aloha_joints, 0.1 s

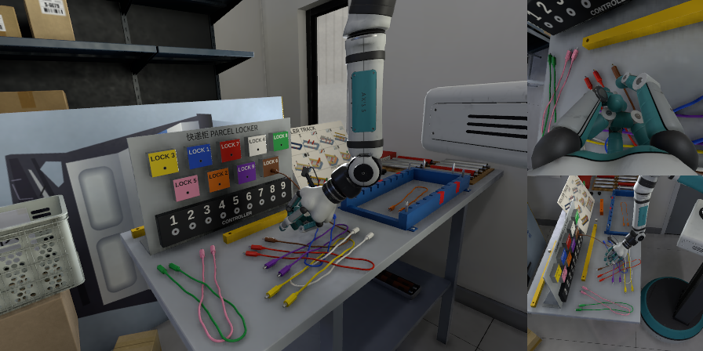R joints -23 61 121 152 51 -1, 503 292 58, 46 60 -66, -40 -52 -76, 23, tips 0 16 123, 15 -6 146, -14 -20 78, 11 -15 100, -15 -5 147. Torso joints 826. Base. Camera -134 502 386, 94 -23 -27, -25 -97 -7
[-0.410, 1.068, 2.105, 2.655, 0.886, -0.019, 0.15, 0.000, 0.016, 0.123, 0.015, -0.006, 0.146, -0.014, -0.020, 0.078, 0.011, -0.015, 0.100, -0.015, -0.005, 0.147, 0.826, 0.000, 0.000, 0.000]

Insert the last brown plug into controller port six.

[-0.418, 1.080, 2.081, 2.658, 0.874, -0.010, 0.20, 0.000, 0.028, 0.105, 0.016, -0.006, 0.146, -0.012, -0.017, 0.093, 0.012, -0.017, 0.093, -0.015, -0.005, 0.147, 0.826, 0.000, 0.000, 0.000]
